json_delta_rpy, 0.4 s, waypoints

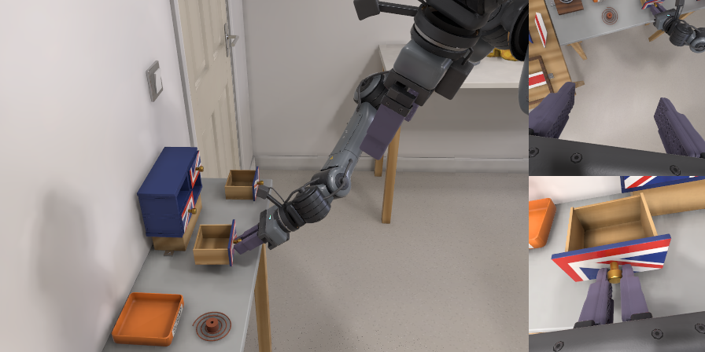R 621 -369 57, 74 -36 -56, -44 -90 0, 15. L 550 67 545, 15 -34 -93, -83 -55 7, 94. Base. Camera 904 517 819, -32 -79 -52, -92 40 -5

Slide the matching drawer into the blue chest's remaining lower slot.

{"right": {"position": {"x": -82.5, "y": -131.6, "z": 28.3}, "rotation": {"roll": 0.0, "pitch": -0.3, "yaw": -3.0}, "grip": 0.00}, "left": {"position": {"x": -0.1, "y": -0.1, "z": -0.1}}, "base": {"forward": 0.1, "left": 0.0, "turn_left": 0.0}}
